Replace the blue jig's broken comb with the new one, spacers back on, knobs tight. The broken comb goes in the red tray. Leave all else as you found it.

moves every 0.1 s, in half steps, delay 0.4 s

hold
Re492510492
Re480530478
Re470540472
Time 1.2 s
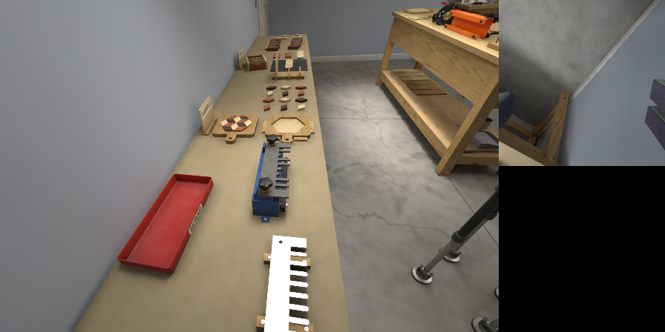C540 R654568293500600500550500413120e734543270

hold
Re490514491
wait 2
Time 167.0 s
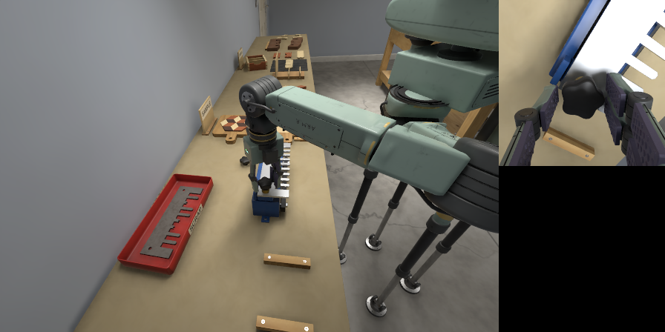C540 R503608360500600500588500547047e570555300

R500500500500390500500e499496503
R500500500500392500500e499504498
R500500500500392500500e502498499
R500500500500392500500e497504499
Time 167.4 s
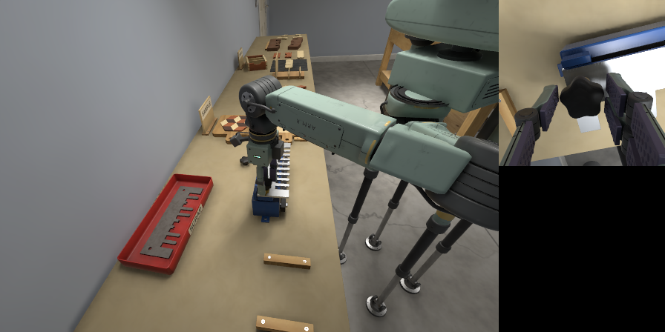C540 R503608360500600500529500596047e570554300

R500500500500392500500e501498502
R500500500500392500500e500504500
R500498500500396500500
R500498500500434500500e503488503
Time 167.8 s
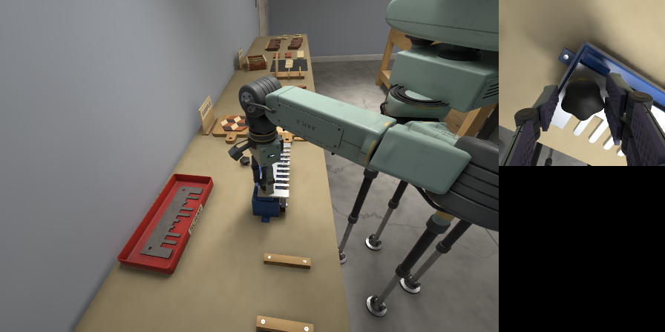C540 R503608360500600500454500589047e570554300

R500500500500472500500
R500502500
R500502500500500500460
R500500500500502500460
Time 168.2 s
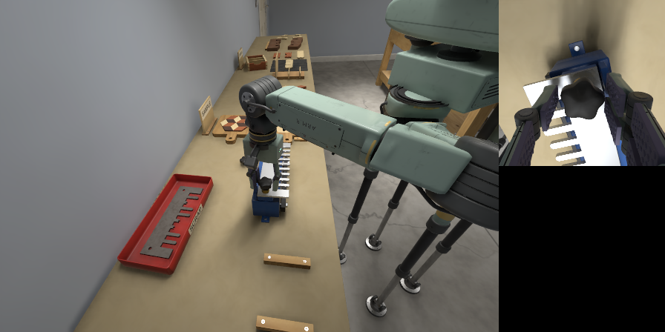C540 R503608360500600500406500533047e571553301

R500500500500502500460
R500500500500500500460
R500500500500500500463
hold
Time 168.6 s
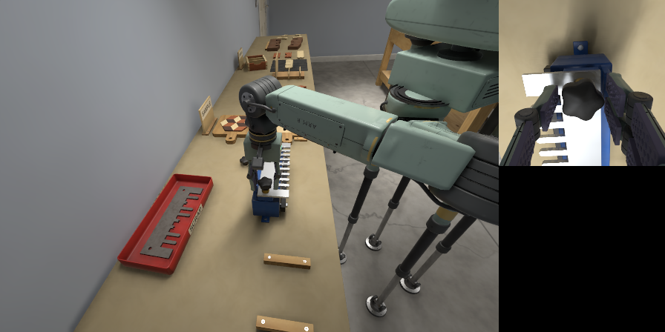C540 R503608360500600500402500521047e571552301

hold
hold
R500500500500540500500
R500500500500582500500
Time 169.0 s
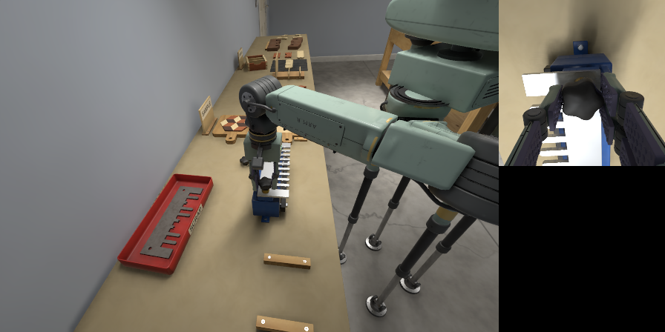C540 R503608360500600500402500522036e571552301

R500500500500604500500
R500500500500606500500
R502500499500606500500e482546493
R502500499500606500500e489526496
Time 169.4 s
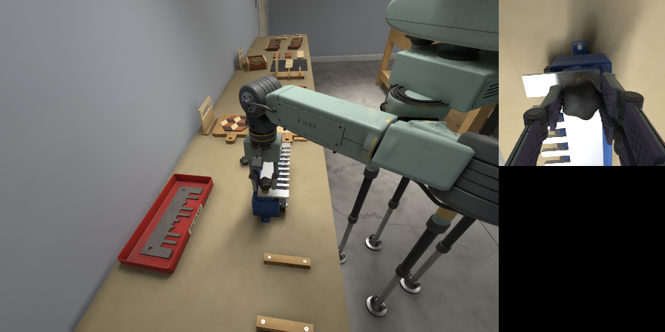C540 R503608360500600500405500531036e571553300

R502500499500606500500e497508499
R502500499500606500500e500502500
R501500497500606500500e503496501
R501500497500606500500
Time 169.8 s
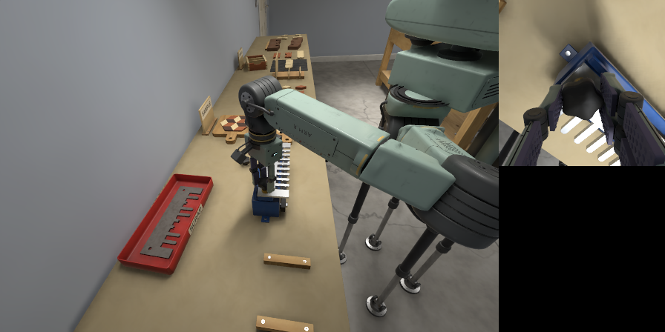C540 R503608360500600500450500587036e567562299

R501500497500604500500e504492500
R501500497500606500500
R501500497500606500500e504494500
R501500497500606500500e504498498
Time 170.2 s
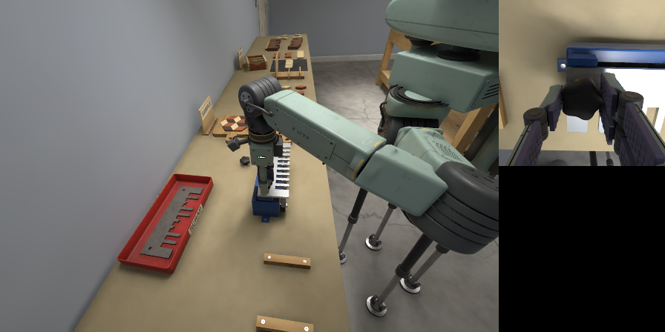C540 R503608360500600500523500597036e567563299

R501500497500606500500e502500499
R501500497500608500500e504498498
R501500497500608500500
R501500497500602500500e506492499
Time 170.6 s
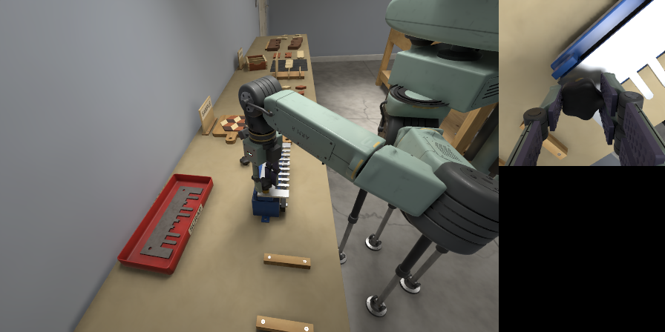C540 R503608360500600500582500557036e566564299

R499500498500568500500e508482503
R499500498500532500500
hold
R503500501
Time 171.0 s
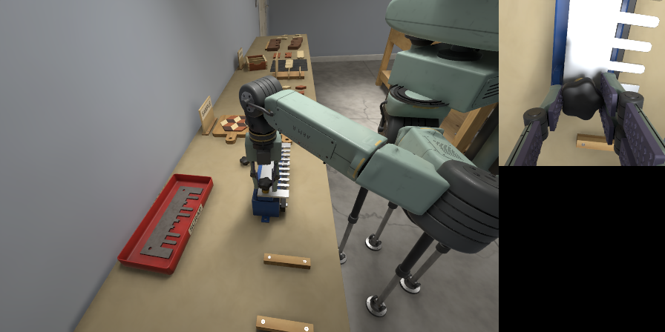C540 R503608360500600500599500488036e566564298

R503500501500504500516
hold
hold
hold
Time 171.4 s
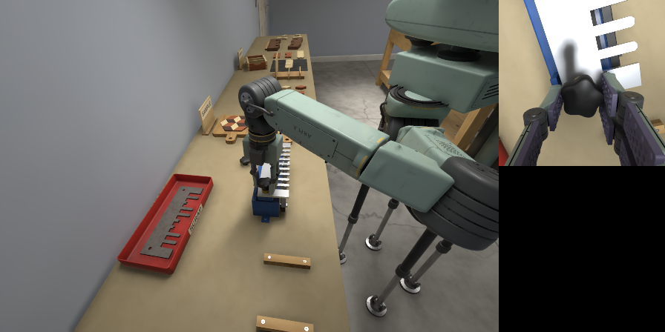C540 R503608360500600500592500460036e568561299

hold
hold
R500496500
R500476500
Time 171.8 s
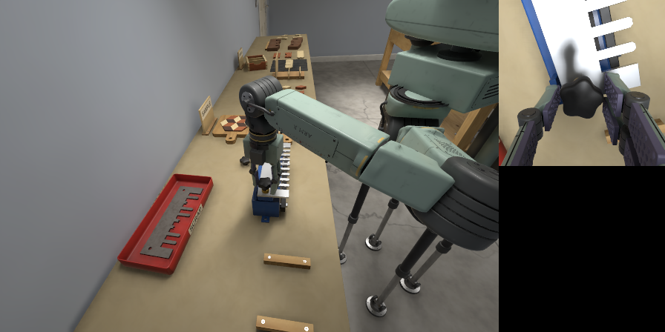C540 R503608360500600500591500459047e568561299

R499454503
R494438516499496507500
R490436531498492516500
R482456554499490527500
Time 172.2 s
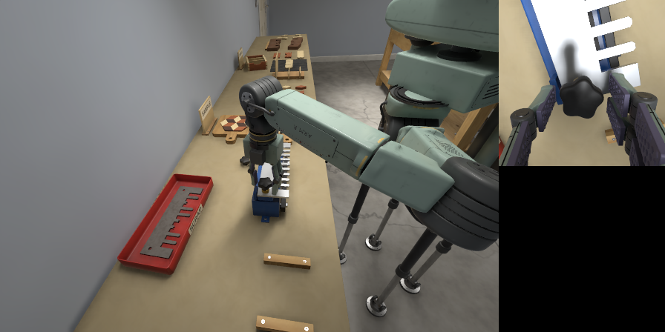C540 R503608360500600500591500458052e568561299

R476480570499490533500
R476504574503488536500e481492511
R476516574507486536500e467520506
R474526579512484532500e458528508
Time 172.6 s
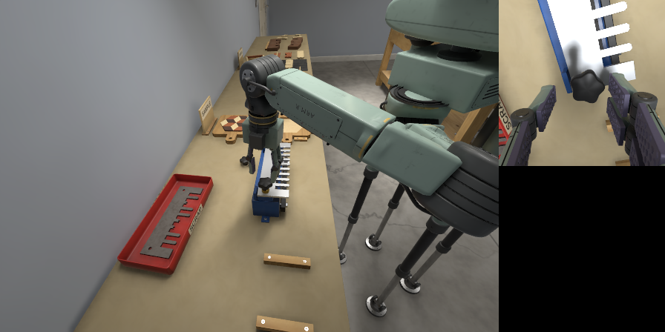C540 R502597363495600499592504461052e567556301

R471536587516480526500e450514520
R470544592518478512500e438502534
R474550590519476498500e425504544
R475554587515476485500
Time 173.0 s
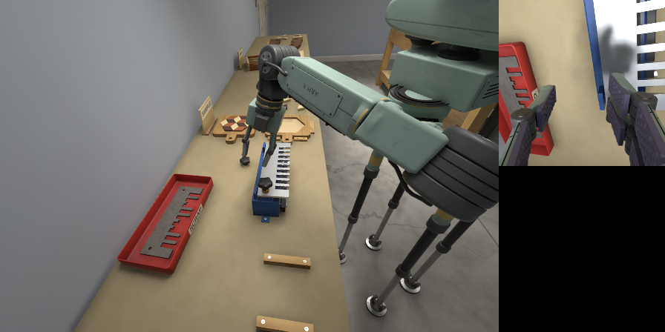C540 R497596377471596499591527469052e563554303

R479552577510480474500
R483548566505484467500
R485548559500486465500
R486552558495488465500
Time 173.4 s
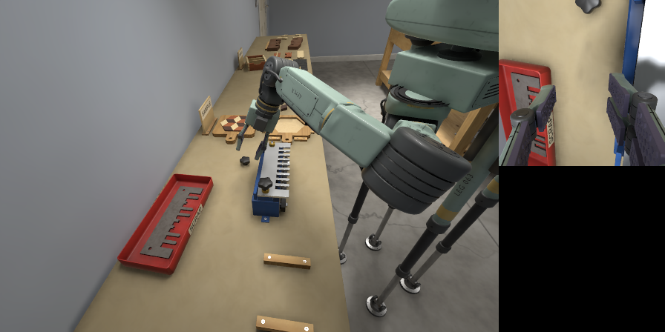C540 R491604396462592504592538487052e550555310

R486556557494490467500
R489554544497492477500
R491546530496496486500
R498528514498498495500
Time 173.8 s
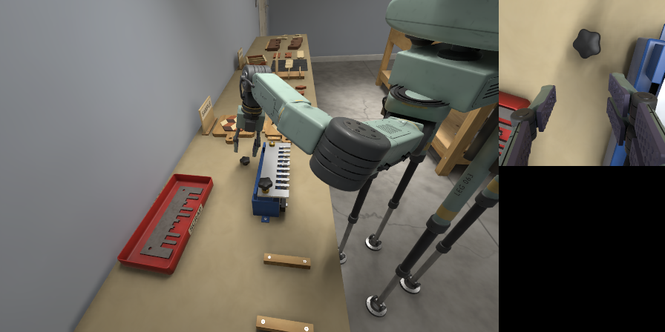C540 R488614410482598504598518501052e534557324

hold
hold
hold
R499516498
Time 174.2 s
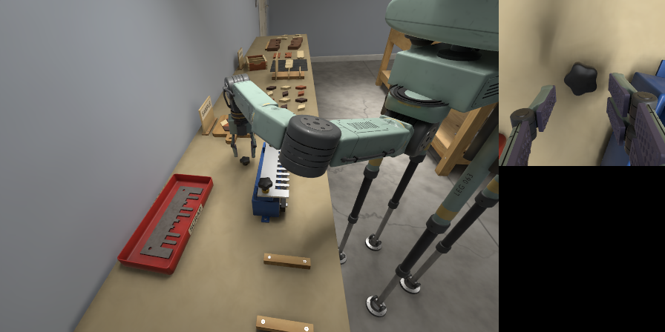C540 R485625419499600500600501506052e523562337

R499532498
R500540500
R500534500
R500522500
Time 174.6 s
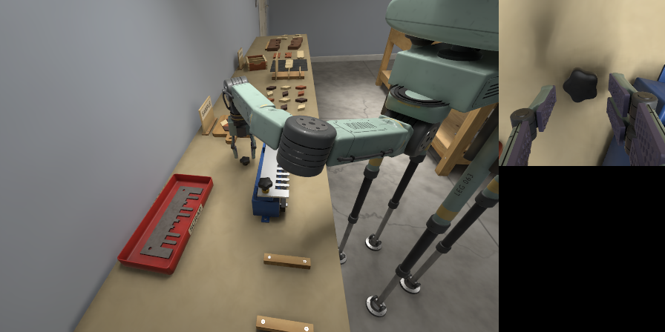C540 R485626420500600500600500506052e522563338

hold
hold
R500500500500500500460
R500500500500500500460
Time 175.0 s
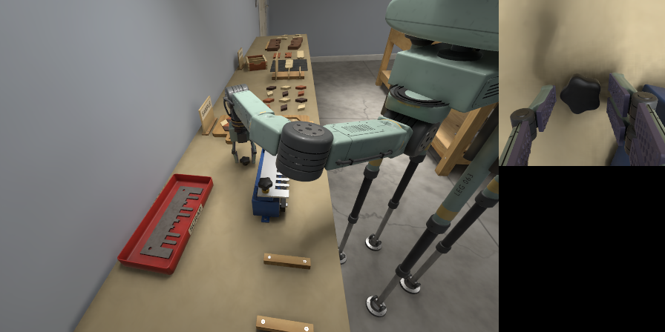C540 R485633420500600500600500506052e521566337

R500500500500500500460
R500498500500500500460
R500500500500500500462
hold
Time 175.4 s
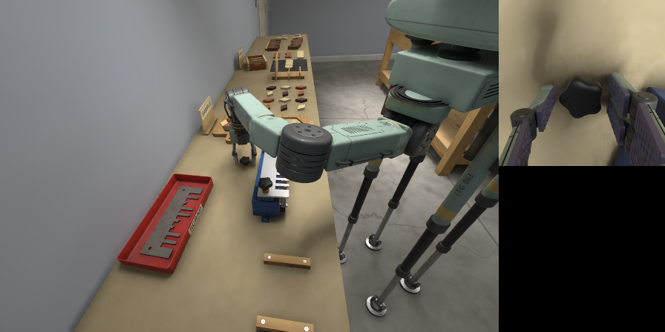C540 R485634420500600500600500506051e521566337

R500500500
hold
hold
hold
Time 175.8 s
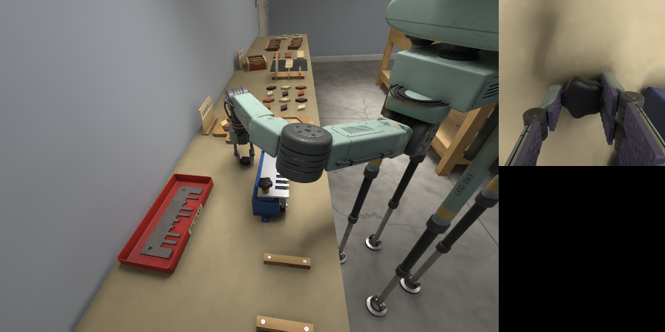C540 R485634420500600500600500506036e521566337

R500496500
R500488500
R500466500500492500500
R504442500500484500500
R513424499500474500500
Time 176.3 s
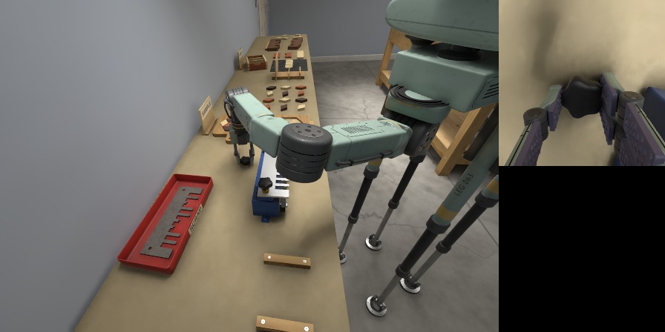C540 R485634420500600500600500506036e521566337

R518416496500466500500
R524426496500460500500
R527438497500460500500e514478492
R529448496499460498500e507498490
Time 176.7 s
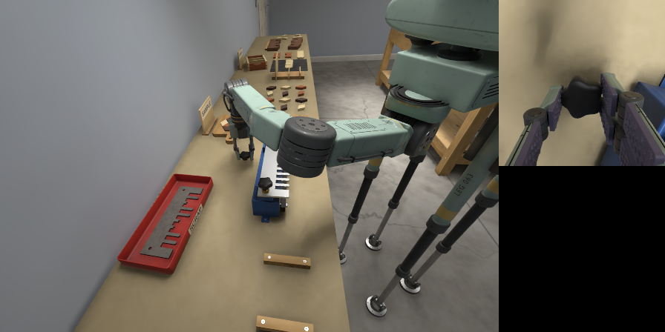C540 R486626420500600500599500513036e522563337

R533450494501460497500e510492489
R539456494499460498500e519474489
R550458493500460500500e518482486
R564464492500462500500e517496479
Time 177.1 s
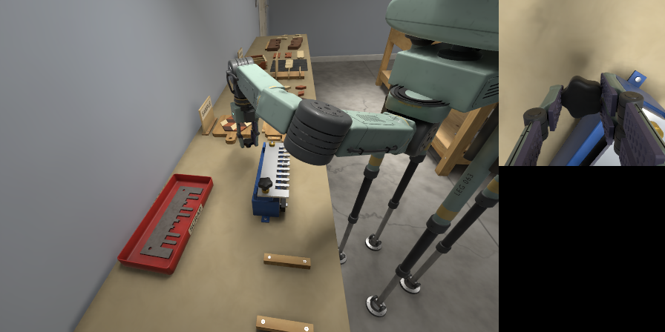C540 R491611419499600500592501540036e526555336

R574474489500464500500e524492474
R563500490499472498500
R545522493499480498500
R521526497
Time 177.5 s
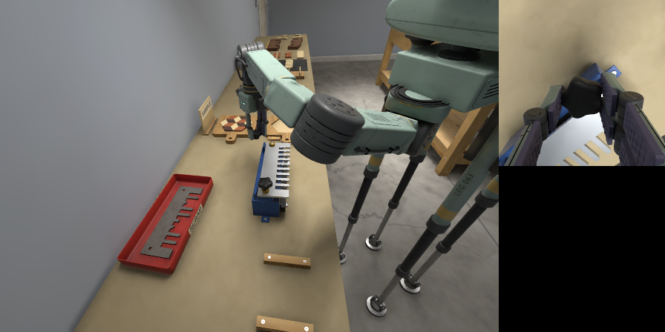C540 R500602418499600500577500564036e529552333

R508518499
hold
hold
hold
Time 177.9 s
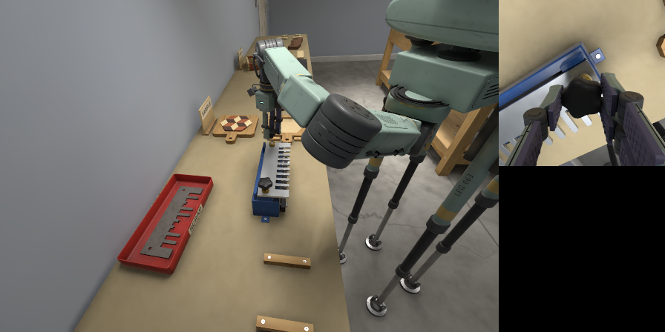C540 R511603416500600500564500577036e533551329

R498504501
R500508500
R500512500
R500512500
hold
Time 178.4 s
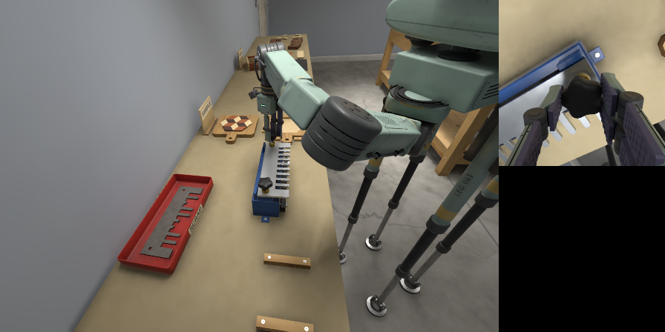C540 R512604416500600500564500577036e533551328

R500502500
hold
hold
R500500500500544500500
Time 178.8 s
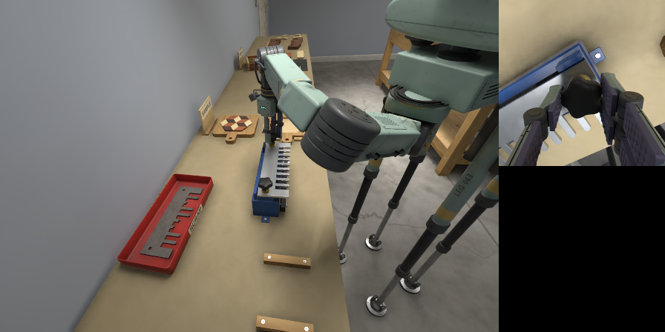C540 R512606416500600500564500577036e533552328

R500500500500588500500
R500500500500612500500
R500500500500612500500
R500502500500614500500e486532502
R500502500500614500500e492518501
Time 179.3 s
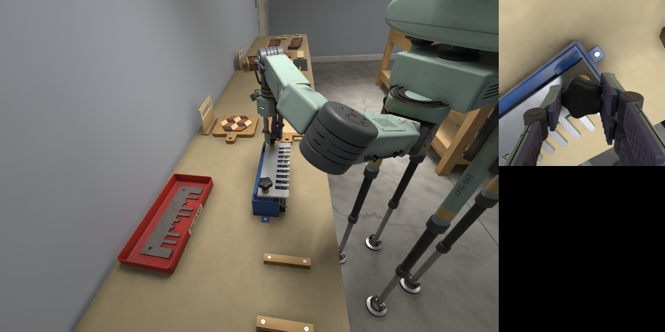C540 R512607416500600500578500563036e532553328

R500502500500616500500e500500500
R500502500500616500500e500500500
R500502500500614500500e502496499
R500502500500614500500e500502500
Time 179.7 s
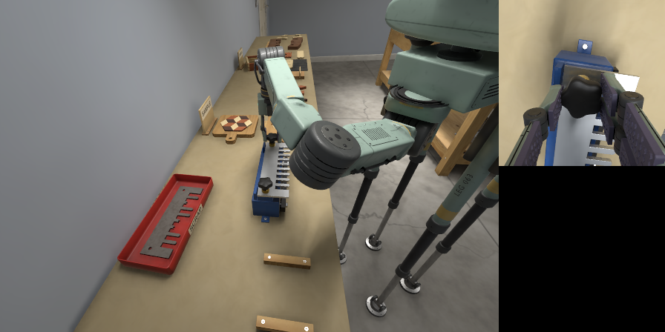C540 R511607416500600500599500489036e528562328

R502502499500614500500e502498499
R502502499500614500500e500502500
R502502499500616500500e502498499
R502502499500614500500e500502500
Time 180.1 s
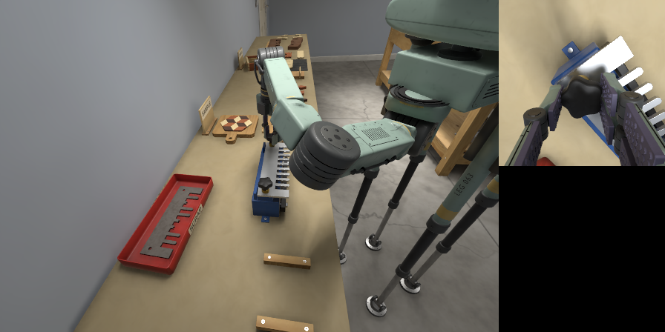C540 R511607416500600500561500421036e528562328

R502502499500612500500e502498499
R502502499500614500500e500502500
R502502499500616500500
R502502499500608500500
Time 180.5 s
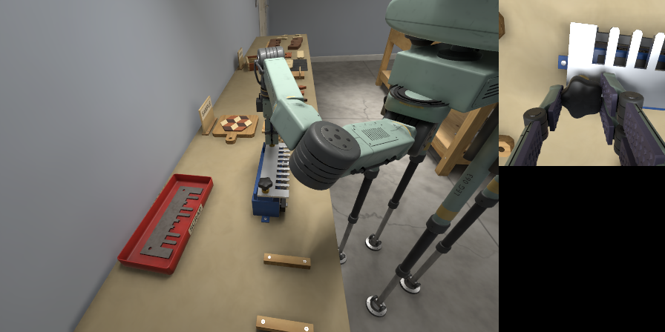C540 R511607416500600500486500401036e528562328

R501502497500570500500
hold
hold
hold
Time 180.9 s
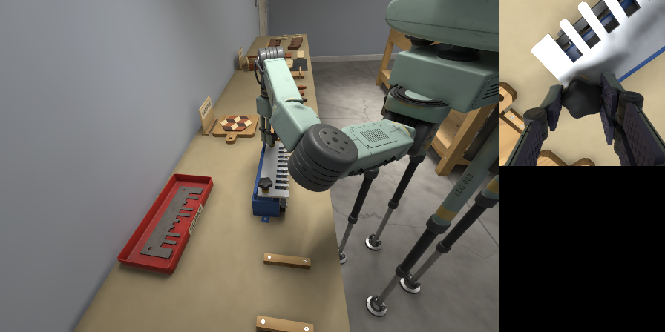C540 R511607416500600500419500441036e527564329

R501502497500500500511
hold
hold
hold
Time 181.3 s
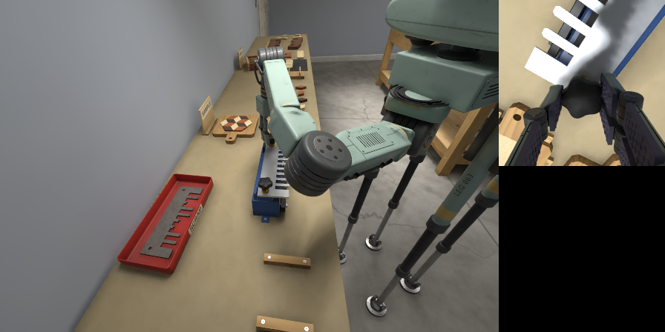C540 R511607416500600500408500460036e526568329

hold
hold
R500500500500474500500
R500500500500432500500
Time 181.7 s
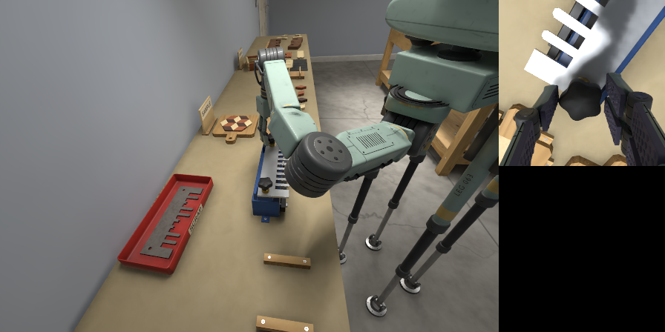C540 R512607416500600500408500460047e526568329

R500498500500398500500e518452496
R500498500500388500500
R500500500500386500500
R500502500500386500500
R500500500500384500500e513472501
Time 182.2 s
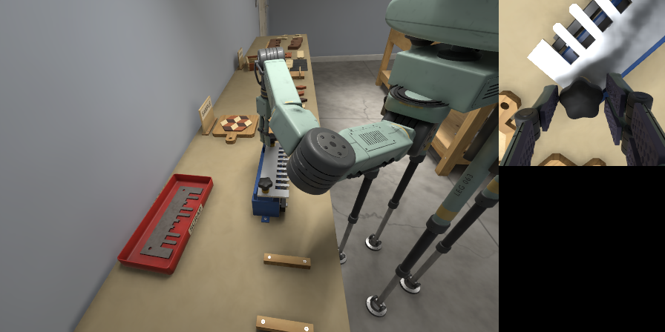C540 R512607416500600500425500434047e527566329

R500498500502386499500e508486499
R500500500502388499500e499506498
R500500500500386500500e502496499
R501500502500384500500e498504501
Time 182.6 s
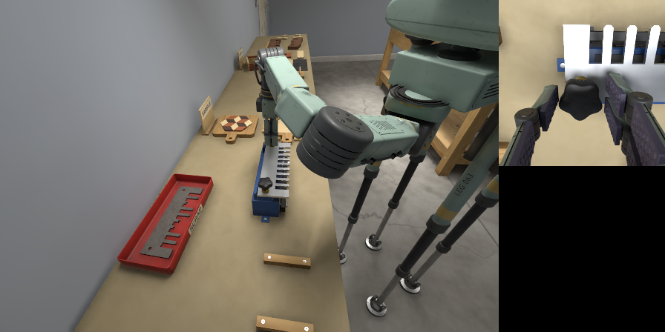C540 R511607416500600500495500400047e531555328

R500498500500384500500e498502501
R500500500500384500500e497504499
R500500500500386500500e502496499
R500502500500384500500e502498499
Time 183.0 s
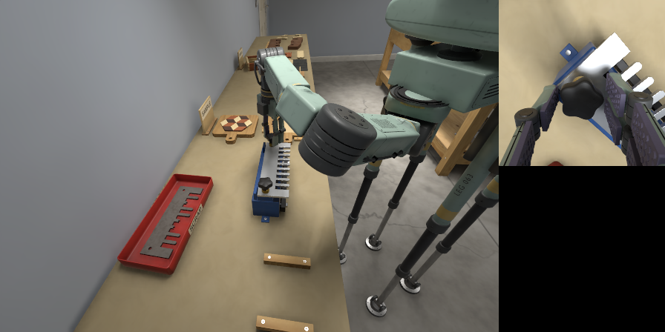C540 R512607416500600500568500427047e532554328

R500500500500384500500e503496501
R500500500500388500500e503496501
R500500500500384500500e498504501
R500500500500384500500e499502498
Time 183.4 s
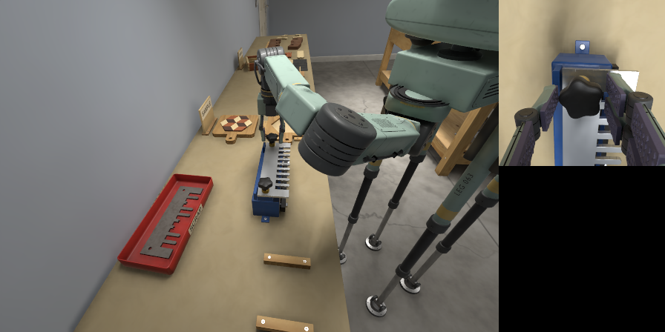C540 R512607416500600500600500500047e532554328

R500500500500384500500e496508500
R500500500500384500500e502496499
R500500500500386500500e500502500
R500500500500384500500e504490500
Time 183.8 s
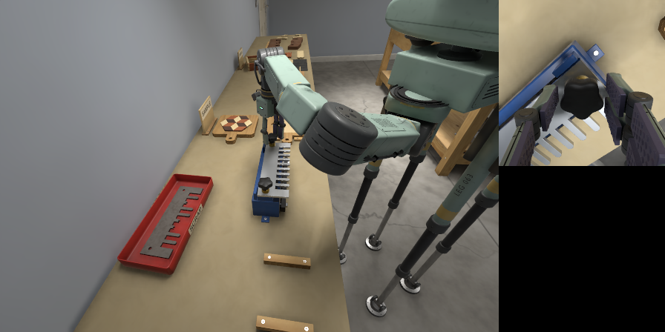C540 R512607416500600500570500572047e532553328

R500500500500386500500e500500500
R500500500500386500500e498502501
R500500500500386500500e498504501
R500500500500386500500
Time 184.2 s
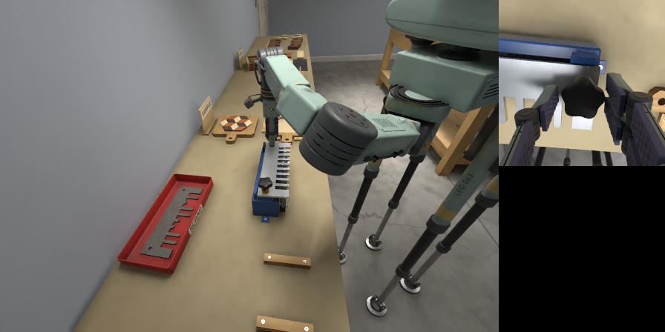C540 R512607416500600500496500600047e532553328

R500500500500384500500e507486501
R500500500500408500500e500500500
R500500500500454500500
R500500500500486500500
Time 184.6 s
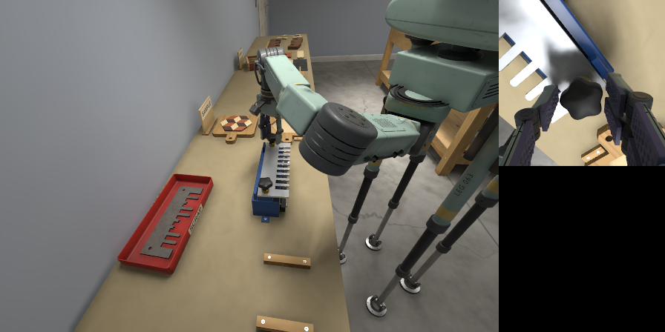C540 R512607416500600500425500567047e532554328

hold
R500500500500500500460
R499500498500500500460
R500500500500500500460
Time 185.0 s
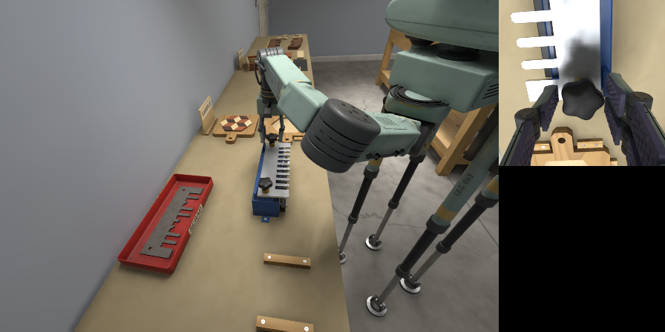C540 R511607416500600500402500521047e533552328

R500500500500500500460
R500500500499500498463
hold
hold
